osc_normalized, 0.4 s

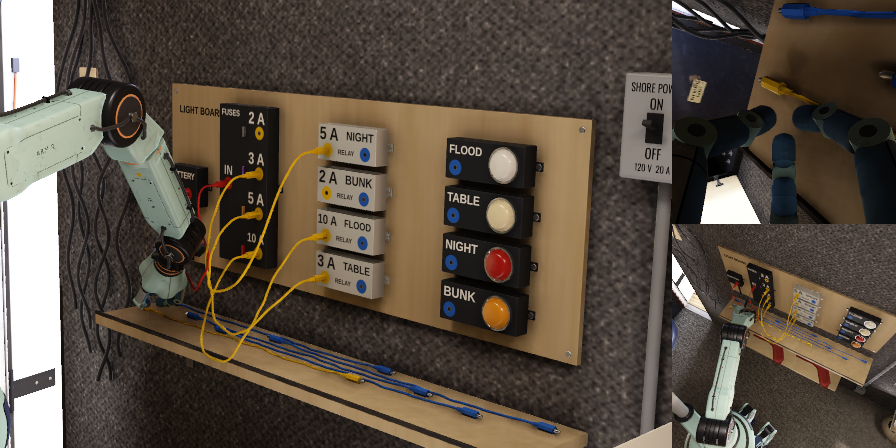R 497 540 42, 10 77 -62, -8 -62 -78, 14, tips 0 -15 146, 14 8 147, -13 7 147. Base. Camera -320 -1475 583, 52 84 -18, 85 -52 2

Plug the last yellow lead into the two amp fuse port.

[0.048, 0.004, -0.009, 0.000, 0.000, 0.000, 0.79, 0.000, 0.000, 0.000, 0.000, 0.000, 0.000, 0.000, 0.000, 0.000, 0.000, 0.000, 0.000]
